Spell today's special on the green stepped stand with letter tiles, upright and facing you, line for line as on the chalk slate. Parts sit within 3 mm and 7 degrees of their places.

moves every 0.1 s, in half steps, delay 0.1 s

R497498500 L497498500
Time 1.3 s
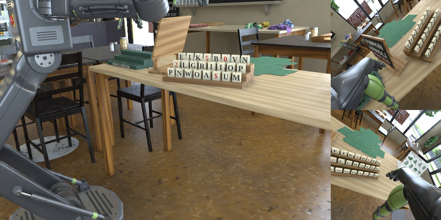C519 R523500555500600500586500551096t515488623i521606624m504606625r487607622l472604602e491497482 L456523651501600500414501450096t515512623i521394624m504394625r487393622l472396602e378508678

hold
Li501500500r500511501l500502501
L499498499i502500500m501500500r500542494l502524507
Lm502500500r502564467l506554496
Li502500500r503552448l507562468
Lr502525456l504539454
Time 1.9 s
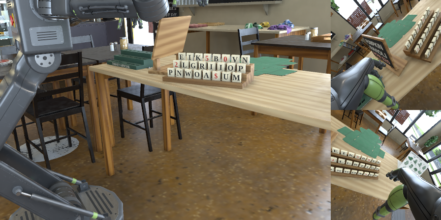C519 R523500555500600500586500551096t515488623i521606624m504606625r487607622l472604602e491497482 L456523651501600500414501450096t515512623i523395624m505394625r488436614l474422609e378508678

Ll502512462
hold
Lr500499495l501499494
Lr500500498l500500498
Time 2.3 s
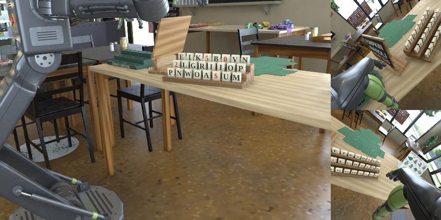C519 R523500555500600500586500551096t515488623i521606624m504606625r487607622l472604602e491497482 L456523651501600500414501450096t515512623i524395624m506394625r490461571l479461562e378508678

Ri501500500r500489501l500498501 Lr500500498
Ri502500500m501500500r500458494l502476507 Lr500500498
Rm502500500r502436467l506446496 Lr500500498
Rm502500500r503448447l507438468
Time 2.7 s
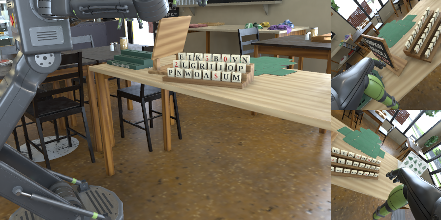C519 R523500555500600500586500551096t515488623i522605624m504606625r487591622l472598605e491497482 L456523651501600500414501450096t515512623i524395624m506394625r490460568l478461560e378508678

Ri501500500r502475456l504461454 Lr500500499
Rl502488462
hold
Rt500501500i500499500m500499500r500501495l501501494 Lt500499500i500501500m500501500
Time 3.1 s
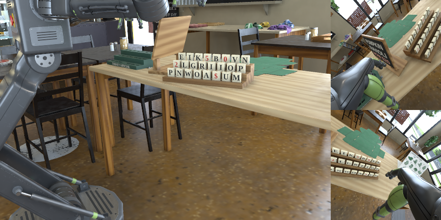C519 R523500555500600500586500551096t515488623i524605624m506606625r490539571l478539565e491497482 L456523651501600500414501450096t515512623i524395624m506394625r490460566l478461560e378508678

R491508505501498501500t500512501i500485501m500488500l500500498 L497502494499498499500t500488501i500515501m500512500
R481524518506496503500i500485501 L498508483493496496500
R469540531510494507500t500515501i500487500m500488500 L498514472490494493500t500486501i500513500m500512500
R459552541512492508500t500513500i500489500m500488500 L498516466489492491500t500488500i500511500m500512500
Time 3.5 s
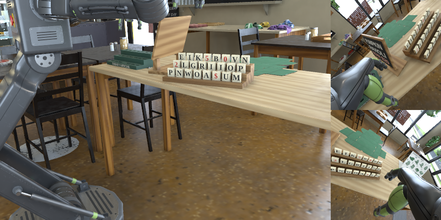C519 R521502557499600502585500552083t515497624i524593626m506597625r490540567l479539560e491499481 L456524649502600498414501448083t515503624i524407626m506403625r490460566l478461560e378509677

R455560545514492509500t500513500i500488500m500488500 L499520460488490490500t500487500i500512500m500512500
R455562545515490510500t500513500i500488500m500488500 L499522460485490490500t500487500i500512500m500512500
R456562547515490510500t500512500i500488500m500488500 L499522460485490490500t500488500i500512500m500512500
R456562547512492510500t500510500i500490500m500488500 L499522460486490491500t500490500i500510500m500512500
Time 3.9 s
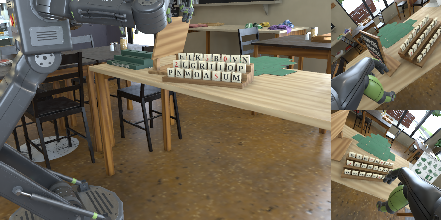C519 R511515567491599512582500558054t515512624i524579625m506583625r490540567l478539560e490507481 L457529641510599488418501442055t515488624i524421625m506417625r490460566l478461560e378514676

R454562548512492510500t500508500i500495500m500490500 L499522460486492491500t500491500i500505500m500507500
R454562548515490510500t500502500i500497500m500495500 L499520460486492491500t500498500i500503500m500505500
R457556542514490509500t500503500m500497500 L498520463488490490500t500497500m500503500
R465548536512492508500i500497499m500498499r500500499 L498518469489492491500t500498499i500503499m500502499
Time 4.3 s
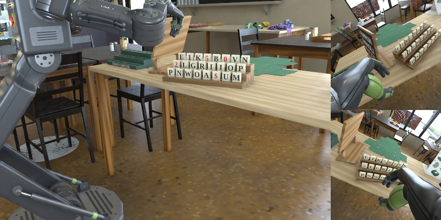C519 R501529578482596521577500563033t515522624i524570625m506571625r490540567l478539560e488516482 L457534632518596479422500437034t515478624i524429625m506428625r490460566l478461560e378520674

R475532523507496504500t501510498i500494499m500494498r500500497l501500498 L496510479493496496500t501488497i499507498m500506498r500499498l501500498
R487512509t500503500i500498500m500498500r500500499l501500500 Lt500496499i500502499m500502499r500499500l501500500
Rt500499500i500502501m500501501r500500501 L499500499t501492498i499504499m500504499r500499498l500500498
Rl500500501 L500500500500500500500t499505501i500496501m501498501r500500501l500500501
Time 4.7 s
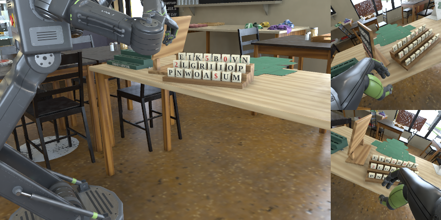C519 R496537584478594525575500566023t516529624i524566625m506566624r490540565l479539559e487521483 L457536627523594475425500434022t516470623i523435624m506433624r490460565l479461559e379523673

L499498499
Lt499506502
hold
R499496499 L496496498
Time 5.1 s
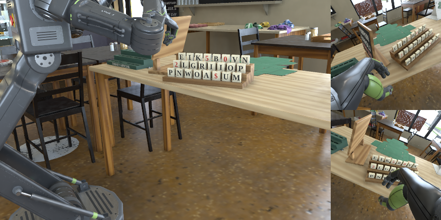C519 R496537584478594525575500566030t515524624i524569626m506569625r490540566l479539560e487521483 L457537627523594474425500434029t515475624i523431625m507431625r490460566l479461560e379523673

hold
hold
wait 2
Re505478490
Re509456483
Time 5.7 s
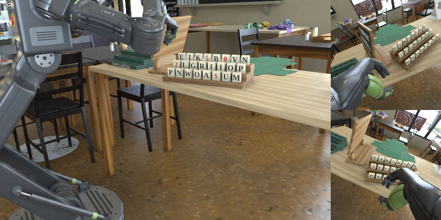C519 R496536583478594525575500566030t515524624i524569626m506569625r490540566l479539560e487521483 L457536627523594474425500434030t515476624i523431625m507431625r490460566l479461560e379523673

Re508456482
Re506462489
hold
hold
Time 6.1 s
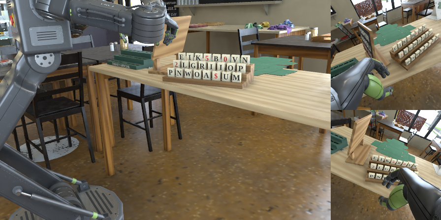C519 R496536583478594525575500566030t515524624i524569626m506569625r490540566l479539560e488512480 L457536627523594475425500434030t515476624i523431625m507431625r490460566l479461560e379523673

hold
B501498501
B504491506
B508480513
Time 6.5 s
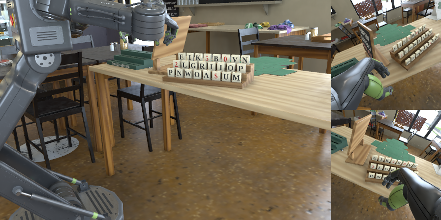C519 R496536583478594525575500566030t515524624i524569626m506569625r490540566l479539560e489511480 L457536627523594474425500434030t515476624i523431625m507431625r490460566l479461560e379523673

R503500494501500501500 B512469520
B517460526
B521452532
B523447536
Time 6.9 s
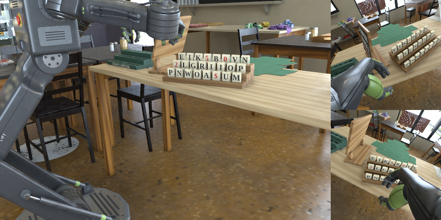C519 R504536582476594524571500570030t515524624i524569626m506569625r490540566l479539560e503511478 L463536624524594476429500430030t515476624i523431625m507431625r490460566l479461560e383523665

B524443538
B525442538
B525442538
B524445536
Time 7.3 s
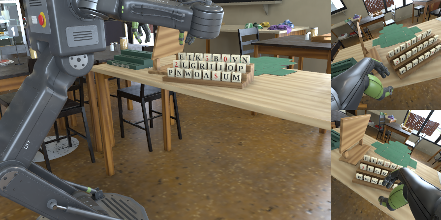C519 R522536581473594521563500578030t515524624i524569626m506569625r490540566l479539560e532511477 L476536617527594479437500422030t515476624i523431625m507431625r490460566l479461560e391523649

B522450534
B518457529
B514465524
B511474517
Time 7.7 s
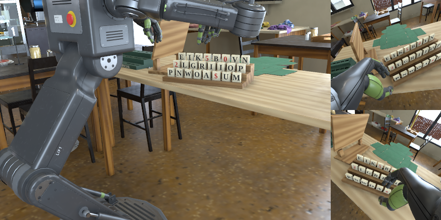C519 R539537581471594519554500584030t515524624i524569626m506569625r490540566l479539560e559511480 L489536613528594482446500416030t515476624i523431625m507431625r490460566l479461560e401523636

B507484510
hold
hold
hold
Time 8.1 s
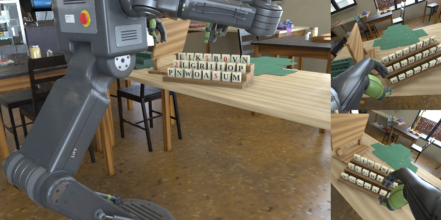C519 R544537582471594517551500586030t515524624i524569626m506569625r490540566l479539560e568511481 L494536611529594483449500414030t515476624i523431625m507431625r490460566l479461560e404523631

hold
hold
hold
hold
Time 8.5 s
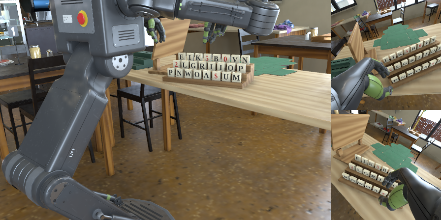C519 R543536582471594517551500586030t515524624i524569626m506569625r490540566l479539560e567511481 L493536612529594483449500414030t515476624i523431625m507431625r490460566l479461560e404523632

hold
hold
R516498515 L515500502
R540498531 L535502505
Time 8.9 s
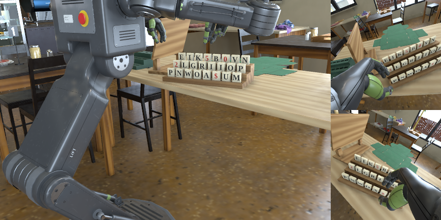C519 R543536582471594517551500586030t515524624i524569626m506569625r490540566l479539560e568511481 L493536612529594483449500414030t515476624i523431625m507431625r490460566l479461560e405523631

R559500546 L555508509
R570500555 L562516511
R573502561501500501500 L559528508
R572504559 L551540507
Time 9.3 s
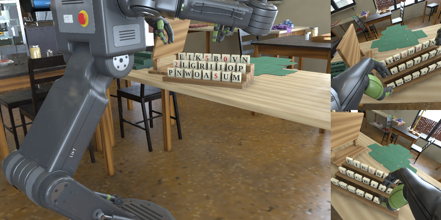C519 R555537591471594517551501586030t515524624i524569626m506569625r490540566l479539560e568511488 L504539614529594482449500414030t515476624i523431625m507431625r490460566l479461560e414525631

R572508559 L538552506
R569512556501500499500 L525560504
R559524549 L514560500501500499500
R545534537 L506554500e492520491
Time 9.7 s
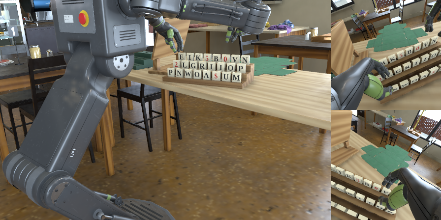C519 R572539605470594517551501586030t515524624i524569626m506569625r490540566l479539560e566511500 L513550615529594482449500414030t515476624i523431625m507431625r490460566l479461560e418530628

R525530521 L499540499
R507522504 L496526498
R499510499
R497502497 L499500499
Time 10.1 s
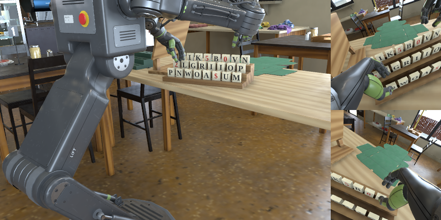C519 R578546610470594517551500586030t515524624i524569626m506569625r490540566l479539560e564513506 L514560616529594483449500414030t515476624i523431625m507431625r490460566l479461560e417534626

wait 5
R497498500
hold
hold
hold
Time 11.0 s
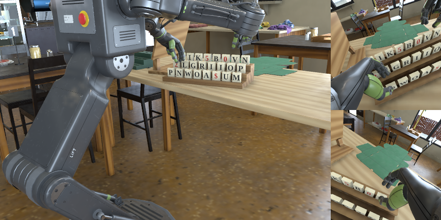C519 R578547610470594518551500586030t515524624i524569626m506569625r490540566l479539560e564514506 L514560616529594483449500414030t515476624i523431625m507431625r490460566l479461560e417534626

R499518496t500505500i500494500m500495500 L499518499t500494500i500503500m500504500
R502538496 L500538500
R502544496i500494500m500495500 L500544500t500494500i500503500m500504500
R499538499t500504500i500493499m500494499 L500536500t500495500i500504500m500504500
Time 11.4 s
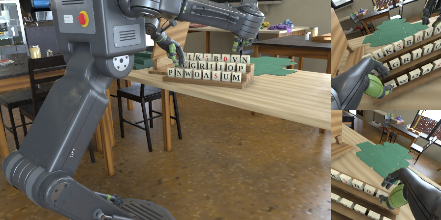C519 R578552610470594518551500586021t515528624i524564626m506565626r490540566l479539560e564515506 L514565616529594483449500414022t515471624i523434625m507434625r490460566l479461560e416536625

R499528499t500504500i500494500m500495500 L499528499t500496500m500504500
R499518499i500494500m500495500 L497518497t500496500i500504500m500504500
R499508499t500504500i500495500m500496500 L497508497t500495500i500504500m500505500
Rt500504500i500494500m500495500 Li500504500m500505500
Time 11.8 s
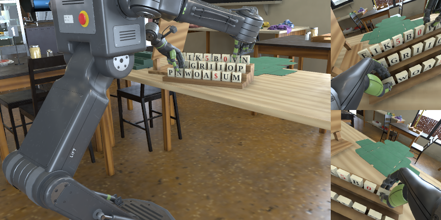C519 R579558610470594518551500586011t515532624i524558626m506559625r490540566l479539560e563518505 L514571615529594483449500414013t515466625i523438625m507439625r490460566l479461560e414539623

Rt500499500i500499499m500495500 Li500504500m500505500
Rt500503499i499497499m500499499 Lt500500499i500504501m499499500
R499490499t501511497i499494498m500497498r500500498l500500498 L499490499t500495499i500501500m499502499
R497478497t502519494i498492497m500495496r500500497l501500497 L499480499t501487496i499503498m499505497r500500498l500500498
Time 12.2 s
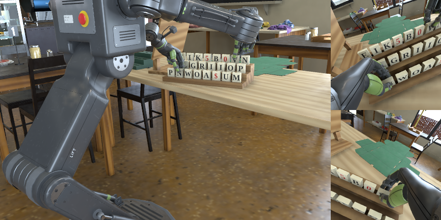C519 R579558610470594517551500586010t515531625i524556626m506556625r490540566l479539560e563519505 L514571615529594483449500414010t515466625i524441626m506441626r490460566l479461560e414539623

R497462497t502520493i498491496m500492496 L499464501t502481494i499506497m500509496r500500497l501500497
R497452500i498490496m499491496r500500497l501501497 L499454501t502480493i499508497m500510496e509476513
R497444500i498489496r500500497 L499444499t502482493r500500497l501499497
R493436498m499491496l500500498 L497438500r500500497
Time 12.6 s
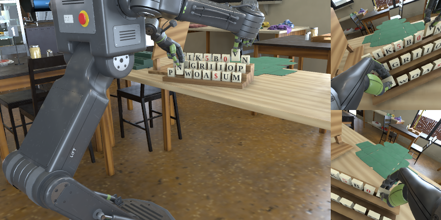C519 R579550610470594518551500586007t515534624i524556626m506557625r490540563l479540556e564516505 L514563616530594483449500414007t515463624i524441625m507441625r490460563l479461557e416536625

R472438491500504500500r500500497l500500498 L497444500500506500500m499510495l500500498
R448442483500510500500 L496452498499510501500r500500497l500500498
R427456478500514500500r500501497l500501498 L490456501499512501500
R413468474500514500500 L486456502500514500500i498509497r500499497l500499498
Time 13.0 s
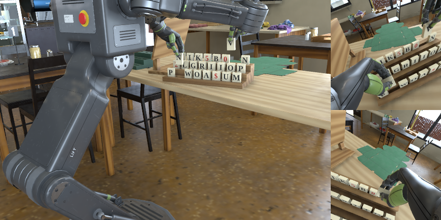C519 R571538607471594519555500583007t515534624i524555626m506556625r490540560l479540554e566510503 L514552615528594481445500417007t516463624i524441625m507441625r490460560l479460554e417531627

R406480473500514500500 L481458504500514500500
R405486471499514501500r500501498l500501498 L476462503499514499500
R403492473499514501500 L469468505499514499500m499510496r500499498l500499498
R405494474500514500500 L463472504500514500500
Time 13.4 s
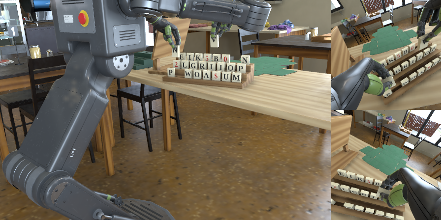C519 R551534601474594522564500577007t515534624i524555626m506556625r490541557l478541552e567510499 L509544616526594478436500423007t516463624i523441625m507441625r490459558l478459552e414527630

R403496473500512500500r500501499 L460476504500514500500
R405500471499512501500e490512534 L459482506500514500500r499498499e452478507
R406506473497514500500 L456488506500514500500
R407510474497514500500 L456490506500514500500
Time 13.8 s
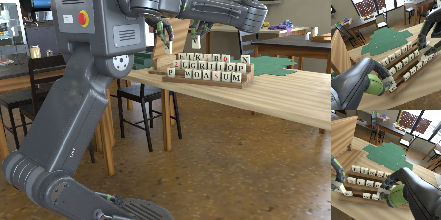C519 R530534596476594525572500570007t515534624i524555626m506556625r490542556l478541551e566511503 L501539617524594476428500430007t516463624i523441625m507442625r490458556l478458551e404522632

R422518477500512500500 L460494504499512501500
R441524481500510500500 L469496502499510501500
R468516489 L483498499500506500500
R490504495 L496498498
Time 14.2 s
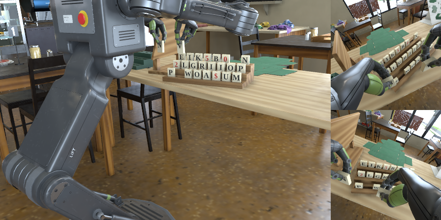C519 R515538591478594527577500563007t515534624i524555626m506556625r490542556l478541551e562514513 L493538619521594473423500437007t516463624i523441625m507442625r489457556l478458551e394520631

hold
hold
hold
L499498499t500483494
R500498497
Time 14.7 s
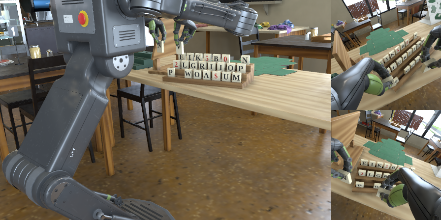C519 R515538591478594526577500564007t515534624i524555626m506556625r490542556l478541551e561515513 L493538619521594473422500437007t516463624i523441625m507442625r489457556l478458551e393519631

hold
hold
hold
R500498497 B501503500
B502509500
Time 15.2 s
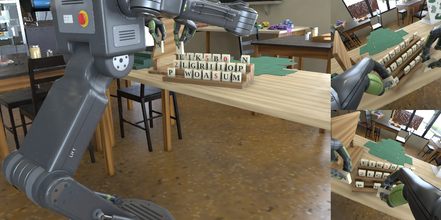C519 R515538591478594526577500564007t515534624i524555626m506556625r490542556l478541551e561515513 L493539619521594473423500437007t515463624i523441625m507442625r489457556l478458551e393519631

B503516501
B504522501
B505528501
B506534501
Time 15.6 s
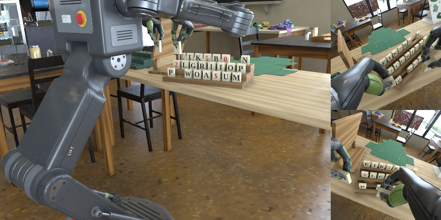C519 R511538596478594526577500564007t515534624i524555626m506556625r490542556l478541551e558515519 L489538623521594474423500437007t515463624i523441625m507442625r489457556l478458551e389519636

B507539501
B508544502
B508548502
B509553502
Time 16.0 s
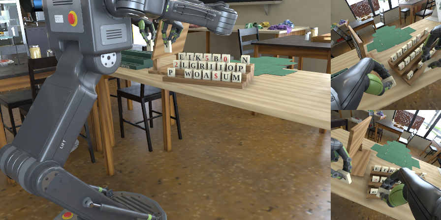C519 R500538610478594526577500564007t515534624i524555626m506556625r490542556l478541551e547515532 L478538637521594474423500436007t515463624i523441625m507442625r489457556l478458551e378519649

B510556502
B511559502
B511561502
B511563502
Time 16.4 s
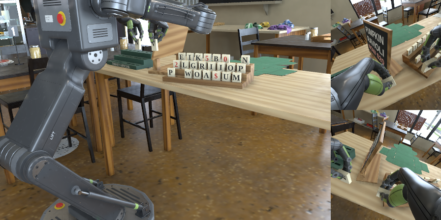C519 R484538630478594526576500564007t515534624i524555626m506556625r490542556l478541551e532515552 L462538657522594474423500436007t515463624i523441625m507442625r489457556l478458551e362519669

B511564503
B512564503
B512564502
B511563502
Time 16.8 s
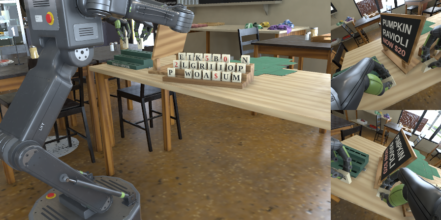C519 R465538653478594526576500565007t515534624i524555626m506556625r490542556l478541551e514515576 L443538680522594474424500435007t515463624i523441625m507442625r489457556l478458551e343519690

B511561502
B511559502
B510557502
B509553502
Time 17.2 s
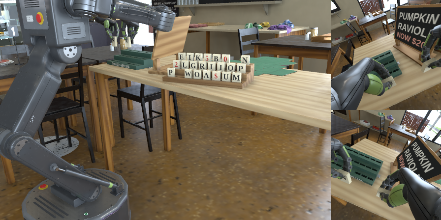C519 R447538675478594526576500566007t515534624i524555626m506556625r490542556l478541551e496515598 L425539702522594474424500435007t515463624i523441625m507442625r489457556l478458551e325519712

B509549502
B508545502
B507540502
R502498496 B506534501
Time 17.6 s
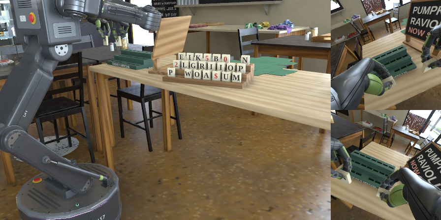C519 R433538692478594526575500566007t515534624i524555626m506556625r490542556l478541551e482515616 L410539719522594474425500434007t515463624i523441625m507442625r489457556l478458551e310519728

B506528501
B504523501
Rt503518494i497489496r499501500 B503517501
B502510500
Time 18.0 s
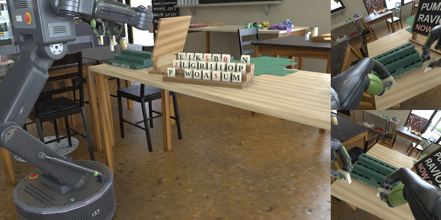C519 R424538703477594525575500566007t515534624i524555626m506556625r490542556l478541551e474515626 L401539730522594474425500434007t515463624i523441625m507442625r489457556l478458551e301519739

hold
hold
hold
hold
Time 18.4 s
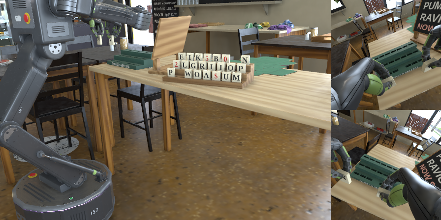C519 R423538705477594525575500566007t515534624i524555626m506556625r490543556l478541551e472515628 L400539731522594474425500434007t515463624i523441625m507442625r489457556l478458551e300519741

hold
hold
hold
hold
